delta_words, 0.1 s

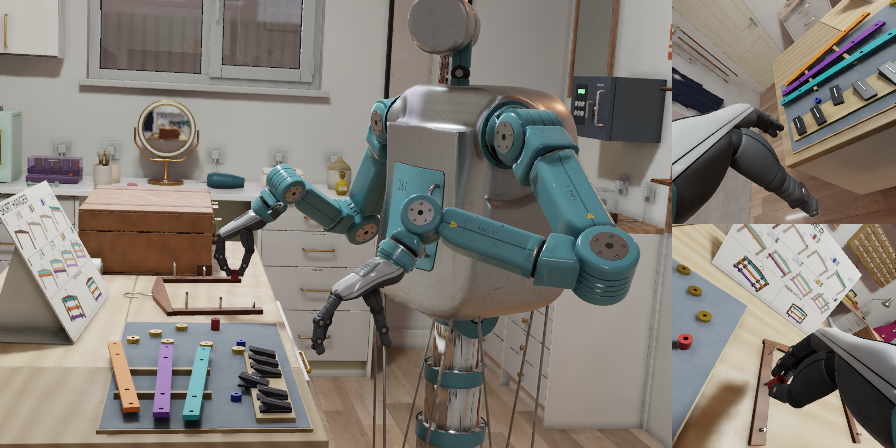R -201 424 1991, 0 100 0, -99 0 16, 10, tips 14 33 124, 23 56 125, 6 59 125. L 47 404 1409, 0 100 0, 91 0 41, 96, tips 15 12 123, 21 -106 124, 4 -106 125. Base. Camera 530, 1 15 99, 100 -5 0

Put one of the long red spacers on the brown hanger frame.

R left 28 up 1 away 49 cw 3 close 10t500509498i499497498m500495498 L right 0
